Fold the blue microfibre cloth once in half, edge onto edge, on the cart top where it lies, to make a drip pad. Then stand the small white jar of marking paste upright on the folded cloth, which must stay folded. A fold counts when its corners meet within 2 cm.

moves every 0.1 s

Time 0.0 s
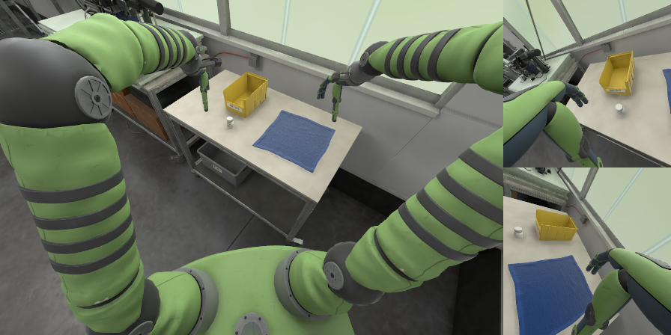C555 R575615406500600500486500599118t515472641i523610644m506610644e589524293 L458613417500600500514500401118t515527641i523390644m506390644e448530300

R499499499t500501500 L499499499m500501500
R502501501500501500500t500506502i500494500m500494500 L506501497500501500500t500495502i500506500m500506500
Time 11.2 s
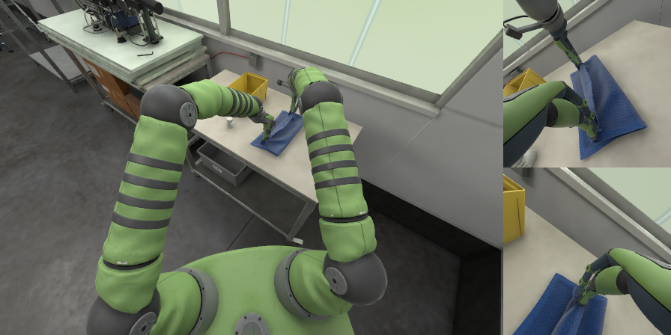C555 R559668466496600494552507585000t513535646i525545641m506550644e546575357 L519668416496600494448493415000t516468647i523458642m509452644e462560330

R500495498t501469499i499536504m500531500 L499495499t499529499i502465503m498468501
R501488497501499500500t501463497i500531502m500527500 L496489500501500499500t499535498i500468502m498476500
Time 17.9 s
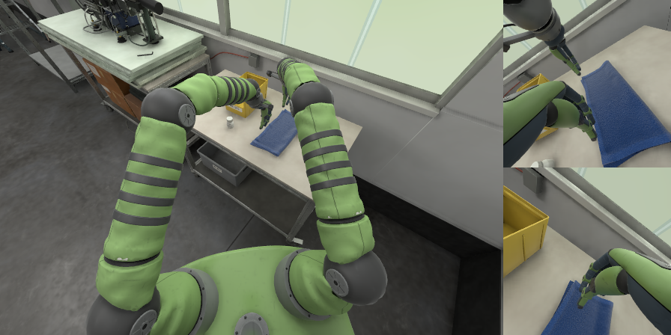C555 R547658468496600494552507585009t515529646i523553643m506554643e540575356 L516658428497600494448493415009t515471646i523447644m506447643e460564333

R500497499 L499498499
hold
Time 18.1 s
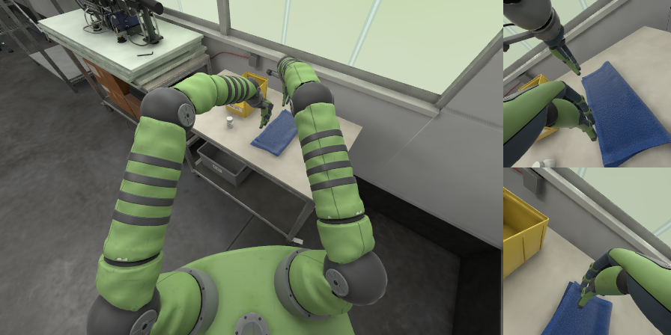C555 R547657468496600494552507585009t515529646i523553643m506554643e540575356 L516657428497600494448493415009t515471646i523447644m506447643e460564333

hold
R504491497t500497500i500503500m500502500 L491496501502499499500t500503500i500498500m500497500
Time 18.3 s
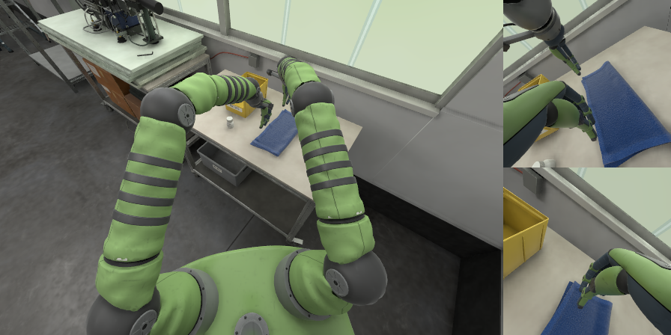C555 R547657468496600494552507585010t515529646i523553643m506554643e541575356 L516657428497600494448493415009t515471646i523447644m506447643e460564333

R509483496501498500500t500491500i500509500m500508500 L482493504504498498500t500509500i500492500m500492500
R518475494501497499500t500486500i500513500m500513500 L469492508506497497500t500514500i500487500m500487500
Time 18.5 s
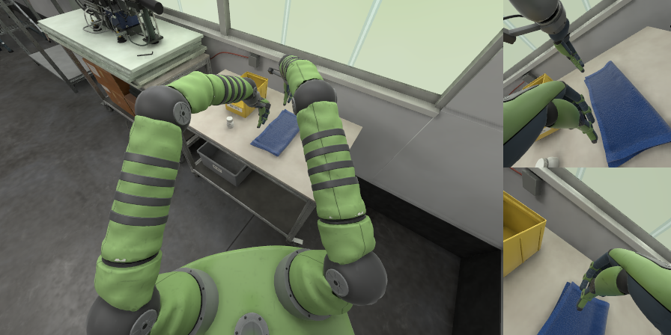C555 R549654468496600494551507586021t515523647i523559643m506559643e541573355 L512656429498600497449496414021t515477647i523441644m506441643e458562332

R526472492502495499500t500483499i500516500m500516500 L463493510507497496500t500517499i500484500m500484500
R533472490502495499500t500482498i500517500m500517500 L457497512508497496500t500518499i500483500m500483500
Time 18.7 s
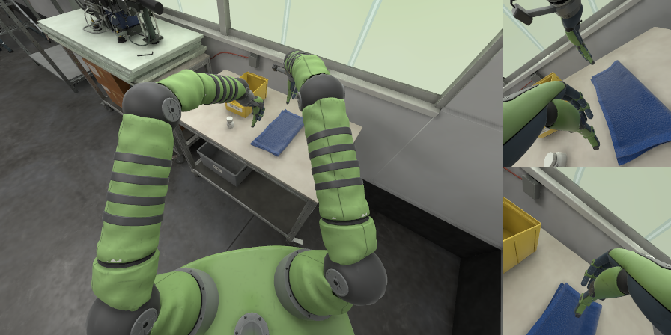C555 R554650467497600495548505587042t515513646i523570643m506570643e544569353 L506655431501600501451501413042t515487646i523430644m506430643e454560332

R538472489502495499500t500486498i500513500m500513500 L454498513509497495500t500514499i500486500m500487501
R539474489502495499500t500490499 L453500514510497495500t500509499m500492500
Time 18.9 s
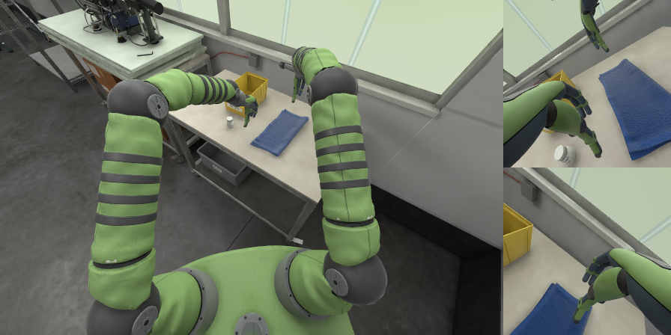C555 R561645465498600496546504589059t515505646i523579643m506579644e548563351 L498655434503600507453508412061t515497646i523421644m507421644e448559331

R541475489502494499500m500503500 L452502514510497495500
R541477488501494499500 L453503514510496495500
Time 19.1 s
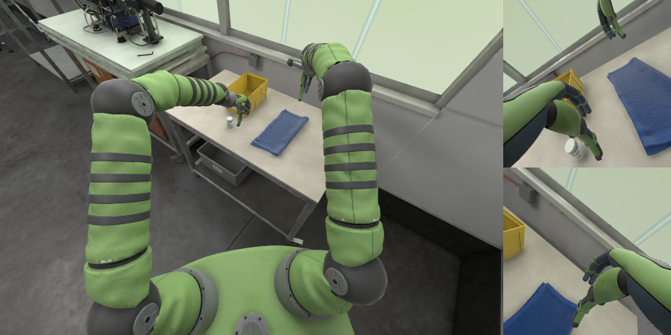C555 R568641463499600498542503591064t515501645i523580643m506580644e553559349 L490656437506599513455514412064t515499645i523419644m507419643e441558331

R542478488501495499500 L454505513509496496500
R539479489501495500500 L457507512508497496500
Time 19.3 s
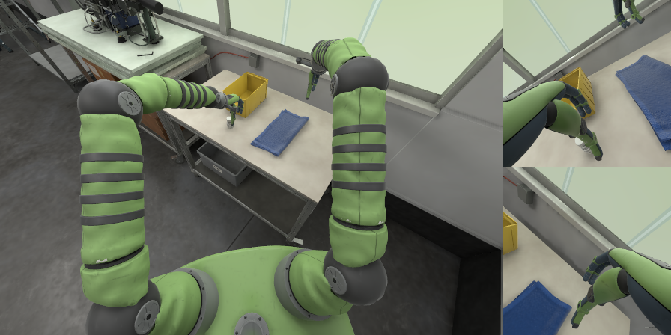C555 R576637461500600498540502592064t515501645i523580643m506580644e558556346 L482657440508598519457521412065t515499645i523419644m507419643e434559332

R535481490502496500500 L461509511508497496500
R528484492502496500500 L469510508506498496500
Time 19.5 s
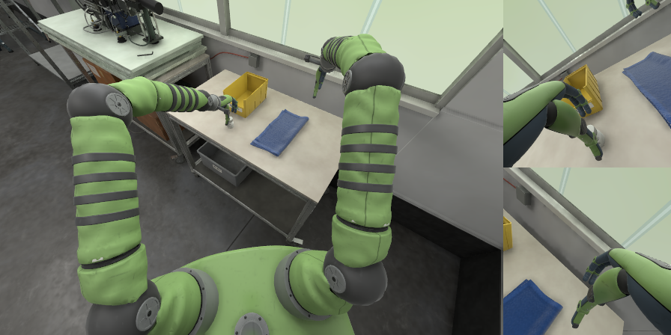C555 R582634460499600499537501593064t515501645i523580643m506580644e564553344 L475659442510597523459526412065t515499645i523419644m507419643e428561332

R520488493501497499500 L479509505505498497500
R512493495 L488506502
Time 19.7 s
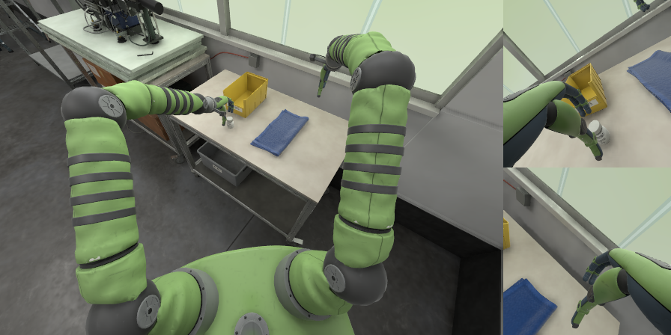C555 R585632459500600500535500594064t515501645i523580643m506580644e567551343 L472660444512596526461529413065t515499645i523419644m507419643e423563333

hold
hold
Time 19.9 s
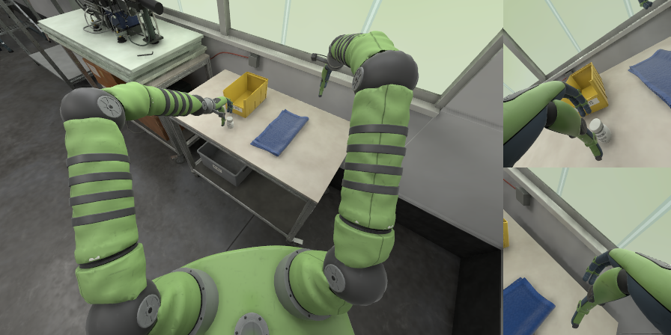C555 R586632459500600500535500594064t515501645i523580643m506580644e567551342 L471661444512596527461529413065t515499645i523419644m507419643e422564333

R500499499
hold
L501502501t500497500i500503500m500503500
L505516510t500495500i500505500m500505500
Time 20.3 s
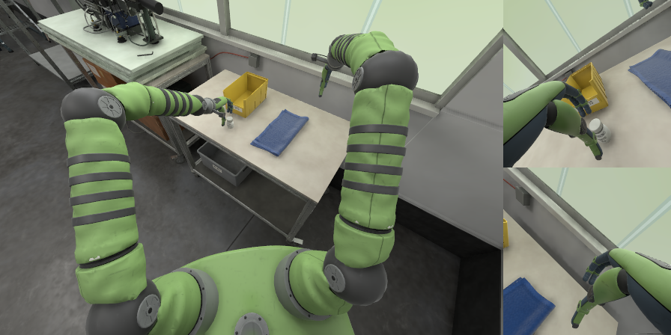C555 R586632459500600500535500594064t515501645i523580643m506580644e567551342 L471661444512596526461529413061t515497645i523421644m507421643e422564333

L509532519t500495501i500505500
L508540519t500495500i500505500m500505500
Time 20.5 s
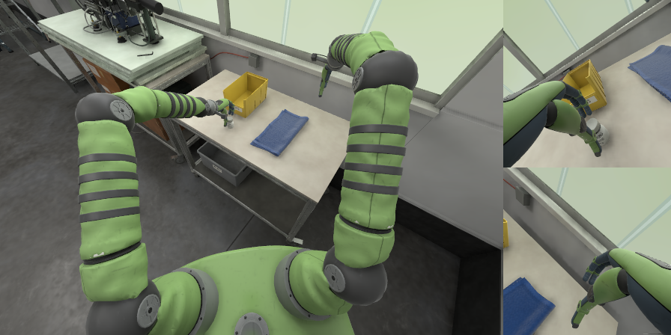C555 R586632459500600500535500594064t515501645i523580643m506580644e567551342 L472666447512596526461529413055t515494646i523424644m506424643e424569336

L505537511t500495500i500505500m500505500
L501523503501500500500t500495500i500505500m500505500
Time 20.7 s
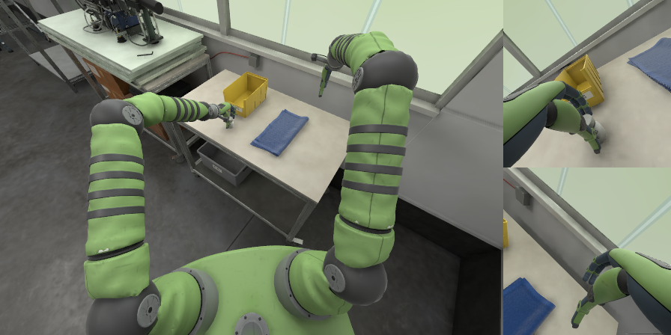C555 R586632459500600500535500594064t515501645i523580643m506580644e567551342 L474674450512596526461529413046t515489646i523428644m506428643e425575339

Lt500495500i500505500m500505500
Lt500495500i500505500m500505500
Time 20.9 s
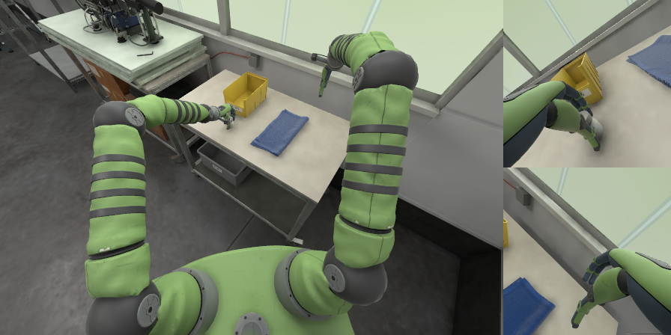C555 R586632459500600500535500594064t515501645i523580643m506580644e567551342 L474676450512596527461529413040t515485646i523431644m506431643e425577340

Lt500495500i500505500m500505500
Lt499499500i500501500m499500500
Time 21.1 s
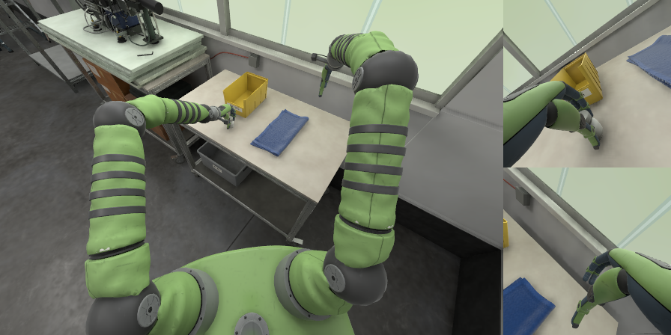C555 R586632459500600500535500594064t515501645i523580643m506580644e567551342 L474676450512596527461529413037t515484647i523432644m506432644e425577340

Lt500493501i500505498m500502499
Lt500485501i499509497m500504498
